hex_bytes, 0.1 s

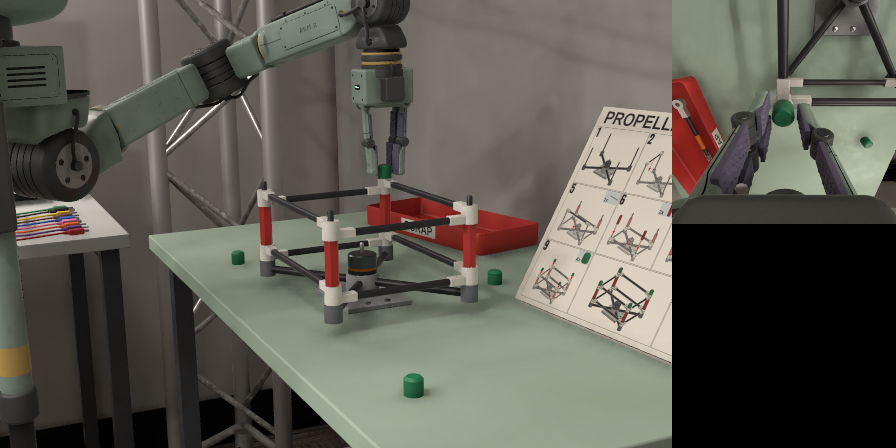R 70 215 1465, 0 100 0, -92 0 -39, 27. Base. Camera 389, -1 21 98, 100 3 0

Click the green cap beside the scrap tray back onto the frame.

800800800800800800BBF800800800
